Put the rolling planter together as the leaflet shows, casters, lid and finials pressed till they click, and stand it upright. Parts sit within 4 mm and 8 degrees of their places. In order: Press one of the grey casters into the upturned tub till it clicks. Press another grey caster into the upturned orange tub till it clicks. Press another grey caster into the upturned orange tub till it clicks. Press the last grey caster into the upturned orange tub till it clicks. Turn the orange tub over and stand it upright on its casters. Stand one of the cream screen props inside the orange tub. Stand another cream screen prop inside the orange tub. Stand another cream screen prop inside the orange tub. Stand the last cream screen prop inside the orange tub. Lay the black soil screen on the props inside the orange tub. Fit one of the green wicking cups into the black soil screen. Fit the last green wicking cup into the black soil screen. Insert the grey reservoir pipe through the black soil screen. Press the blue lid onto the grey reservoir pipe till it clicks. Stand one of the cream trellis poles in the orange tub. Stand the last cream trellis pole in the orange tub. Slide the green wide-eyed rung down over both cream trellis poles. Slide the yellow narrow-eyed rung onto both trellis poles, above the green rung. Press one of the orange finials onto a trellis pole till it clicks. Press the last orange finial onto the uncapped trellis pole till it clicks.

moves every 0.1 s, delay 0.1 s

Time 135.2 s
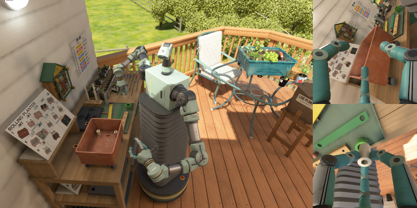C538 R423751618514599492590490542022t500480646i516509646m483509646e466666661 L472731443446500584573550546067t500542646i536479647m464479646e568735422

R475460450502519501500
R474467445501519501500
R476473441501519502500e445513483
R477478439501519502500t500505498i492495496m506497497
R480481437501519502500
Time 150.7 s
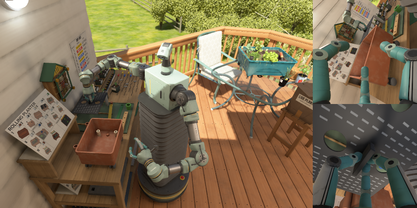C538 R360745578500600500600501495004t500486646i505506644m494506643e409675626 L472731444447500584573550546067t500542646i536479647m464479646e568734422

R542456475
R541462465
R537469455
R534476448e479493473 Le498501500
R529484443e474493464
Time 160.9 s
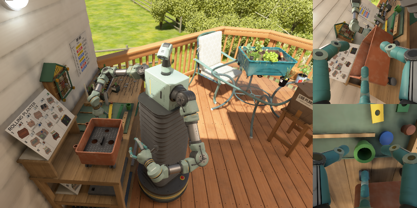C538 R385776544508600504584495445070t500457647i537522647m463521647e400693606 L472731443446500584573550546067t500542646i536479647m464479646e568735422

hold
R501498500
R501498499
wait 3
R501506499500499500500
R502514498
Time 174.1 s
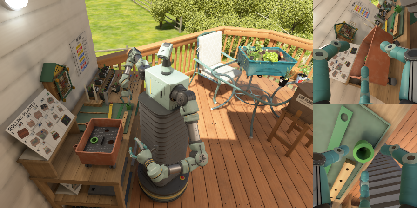C538 R434775613505600507600496495070t500457647i537521647m463522647e453671658 L472731443447500584573550546067t500542646i536479647m464479646e568735422

hold
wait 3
R501500500
hold
hold
hold
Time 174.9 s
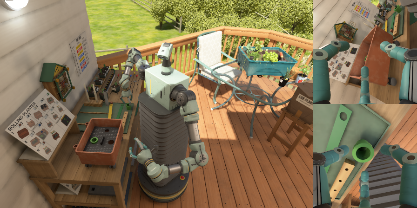C538 R434776613505600507600495495070t500457647i537521647m463522647e453671657 L472731443446500584573550546067t500542646i536479647m464479646e568735422

R500506499e488501496
R500513498e478501492
R500518497e471502489
R501518498t500504500i496498500m503498500e472502488
R501514499t500505500m504497500e477502490
R502509500t500505500i495497500m504497500e483501492
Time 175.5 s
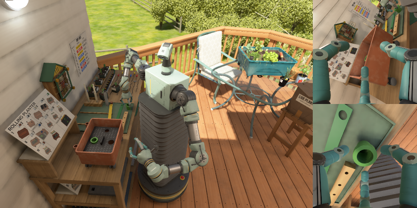C538 R434782612505600507600495495066t500459647i535520647m464521647e443672653 L472731443446500584573550546067t500542646i536479647m464479646e568735422

R502505501t500505500i495497500m504498500
Rt500505500i495497500m504498500
Rt500505500i495497500m504498500
Rt500505500i495497500m504498500
Rt500505500i495497500m504498500
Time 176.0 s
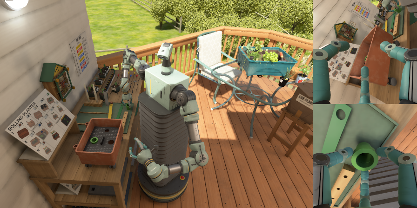C538 R434784612505600507600495495051t500467647i528516647m470517647e441672652 L472731443446500584573550546067t500542646i536479647m464479646e568735422

Rt500501500i500500499m504498500
Rt500502499i497498499m503498499
Rt500506498i492495497m506496498
Rt500510497i487493496m510494496
Rt500510497i488493496m511494496
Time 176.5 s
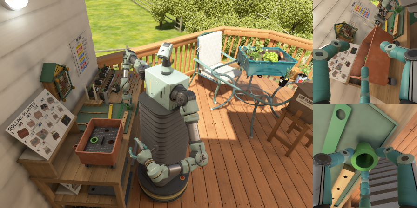C538 R434784612505600507600495495048t500468647i527516647m472516647e441672652 L472731443446500584573550546067t500542646i536479647m464479646e568735422

R501496500
R501491500
R497483501500498501500e506488503 Le500500500
R490475503499495501500i489492496e510483503
R481468505499492500500e513478505
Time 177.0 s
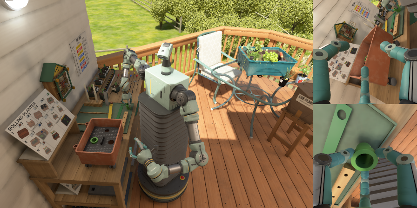C538 R433781612504600507600496496046t500469647i526516646m472516646e443669653 L472731443446500584573550546067t500542646i536479647m464479646e568735422

R471463507498490500500e517478506
R464459505498487500500e514481504
R459454501498485501500
R459451494497483501500
R461448485497482501500
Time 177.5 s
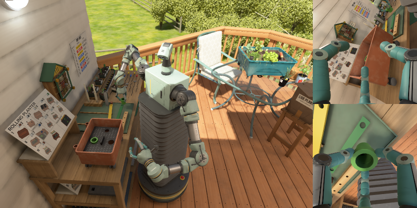C538 R419764614503600505599496514046t500469647i527515646m473516646e449660655 L472731443446500584573550546067t500542646i536479647m464479646e568735422

R465448475497481500500
R468450466497481501500m509493497
R470454459497480501500
R472459453497480501500
R476464447497480501500
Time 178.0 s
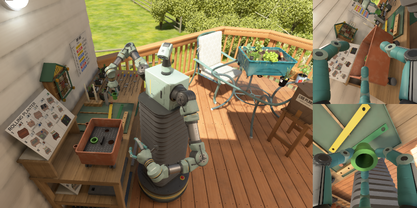C538 R403743601501600501591498541046t500469647i526515646m472516646e441659652 L472731443446500584573550546067t500542646i536479647m464479646e568735422

R479469443497480502500
R484474439497480502500
R488478437497480502500
R494482434497480502500
R500485433497479503500
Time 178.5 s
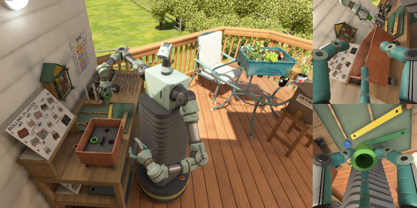C538 R395731575499600497575503566046t500469647i526515646m472516646e421670639 L472731443446500584573550546067t500542646i536479647m464479646e568735422

R506488433497479503500e453529450
R511490433497479503500e456522446
R516491434497479503500
R520493434497479504500
R523495435497479504500
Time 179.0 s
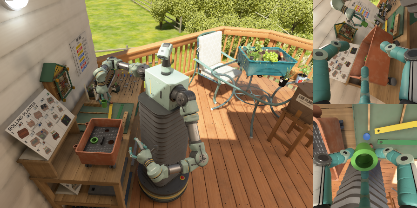C538 R397727548497600493553508585046t500469647i526515646m472516646e406678622 L472731443446500584573550546067t500542646i536479647m464479646e568735422

R526497436498478504500
R529498437498478504500
R530500438498478504500
R531502439498478504500
R530504440498477505500
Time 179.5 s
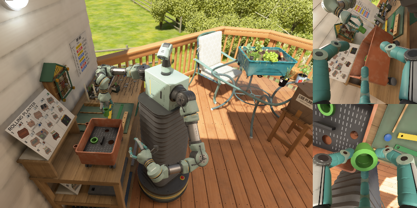C538 R409727517494599488519513597046t500469647i526515646m472516646e392683587 L472731443446500584573550546067t500542646i536479647m464479646e568735422

R528506442497477505500
R524509445497477505500
R518513449498477505500
R512518454498477506500
R505524462498478506500
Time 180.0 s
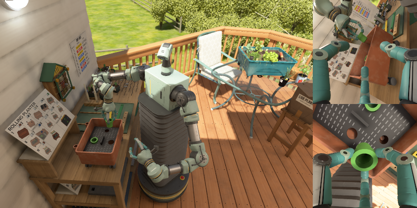C538 R420731492492598483483515597046t500469647i526515646m472516646e392685561 L472731443446500584573550546067t500542646i536479647m464479646e568735422

R501530472498480505500i490492496
R499532482499483504500
R500530491499487504500
R501523497499491503500
R501513500
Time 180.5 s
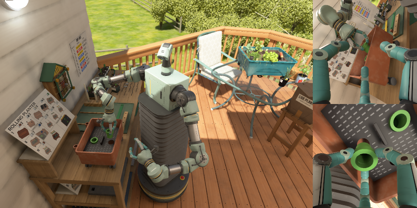C538 R420744481490597479457514589046t500469647i526515646m472516646e393691556 L472731443446500584573550546067t500542646i536479647m464479646e568735422

hold
R500501501
hold
hold
hold
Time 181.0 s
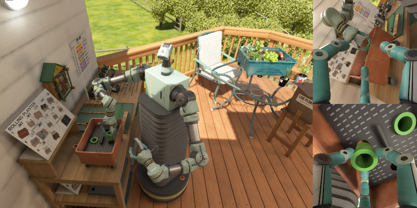C538 R420747481490597479455514588046t500469647i526515646m472516646e394692556 L472731443446500584573550546067t500542646i536479647m464479646e568735422

hold
hold
R501498502
R501498503
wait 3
R499505499500499498500
R499511497500499496500
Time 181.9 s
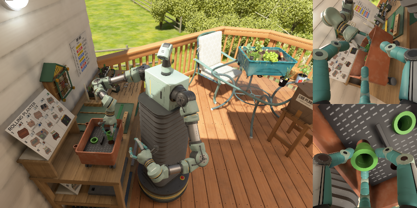C538 R420747482490597479455515588046t500469647i526515646m472516646e393692556 L472731443446500584573550546067t500542646i536479647m464479646e568735422

R499514497
R499514498499500497500
R500512500
R500511502
R501507503500500500500
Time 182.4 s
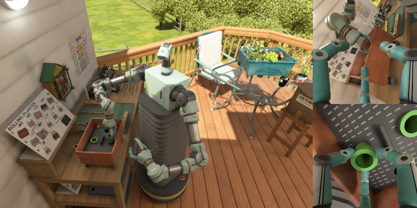C538 R420753480494597478455517588046t500469647i526515646m472516646e395697558 L472731443446500584573550546067t500542646i536479647m464479646e568735422

R501504504
R501502503503500500500
R500502500506500500500
R500503496510500500500
R500503493514500499500
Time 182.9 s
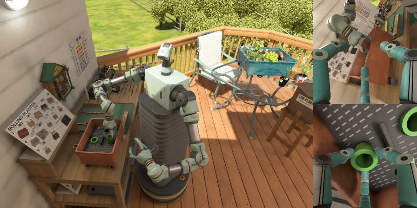C538 R420755481494598483455513588046t500469647i526515646m472516646e395697556 L472731443446500584573550546067t500542646i536479647m464479646e568735422

R500505491515500499500
R500507492513500499500
R501511496508500500500
R501513500e506509490
R500513501e505512496
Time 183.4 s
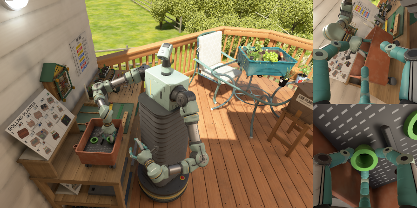C538 R420760478495600501455497589046t500469647i526515646m472516646e397695543 L472732443446500584573550546067t500542646i536479647m464479646e568735422

R500511502
R500507501
hold
hold
hold
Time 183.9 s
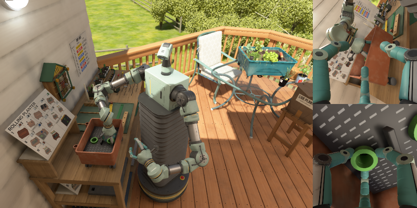C538 R420763478495600501455497589046t500469647i526515646m472516646e398698543 L472731443446500584573550546067t500542646i536479647m464479646e568735422

Rt500508498i493493498m507495498
Rt500503499i498498499m502498499
Rt500499500i501500500m499500500
Rt500498500i502501500m498501500
Rt500497500i502502500m497502500
Rt500496500i503502500m496502500
R500500502t500496500i505503500
Ri505503500m499501500
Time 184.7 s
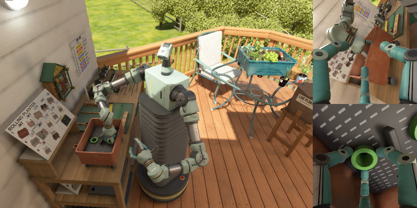C538 R420763478495600501455497589056t500463647i530517647m468518646e398698543 L472731443446500584573550546067t500542646i536479647m464479646e568735422

Ri505503500
hold
Ri504503500
Ri504503500
hold
Ri505503500
hold
Ri505503501
hold
R499494501i505504501
R499485501
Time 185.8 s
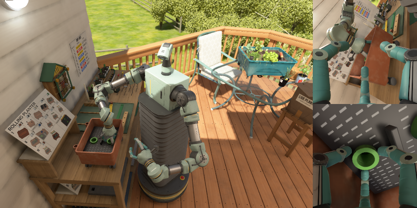C538 R420763478495600501455497589059t500462647i532518646m468519646e398698543 L472731443446500584573550546067t500542646i536479647m464479646e568735422

R499474501
R500464502i501501500
R501459501i497498500
R501458501
R501467501
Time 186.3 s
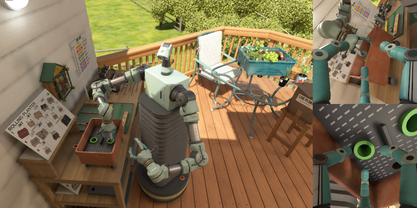C538 R420749478495600500455497589060t500462647i534520647m468519646e396689543 L472731443447500584573550546067t500542646i536479647m464479646e568735422

R500480502
hold
R500497502
hold
hold
B500499499
